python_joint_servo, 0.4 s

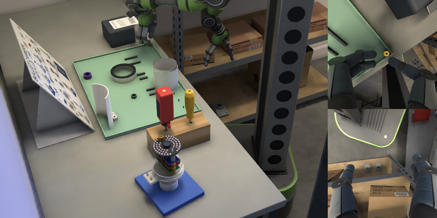R joints 20 -11 38 -22 -58 -30, 116 -246 655, 6 15 -99, 91 40 12, 126, tips 0 -75 146, 12 74 147, -12 74 147. L joints -27 8 73 40 -80 87, 430 -38 899, 0 0 -100, -39 -92 0, 23, tips 0 21 130, 12 -20 131, -12 -20 130. Torso joints 839. Base. Camera 298 1639 1902, 4 -77 -63, -100 -1 -4
right.servo_j([0.349, -0.184, 0.660, -0.381, -1.013, -0.522])
right.gripper.move(0.126)
right.move_thumb(0.000, -0.075, 0.146)
right.move_index(0.012, 0.074, 0.147)
right.move_middle(-0.012, 0.074, 0.147)
left.servo_j([-0.476, 0.144, 1.267, 0.705, -1.399, 1.526])
left.gripper.move(0.023)
left.move_thumb(0.000, 0.021, 0.130)
left.move_index(0.012, -0.020, 0.131)
left.move_middle(-0.012, -0.020, 0.130)
torso.move(0.839)
base.move(0.000, 0.000, 0.000)

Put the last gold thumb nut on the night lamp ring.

left.servo_j([-0.477, 0.161, 1.190, 0.712, -1.354, 1.488])
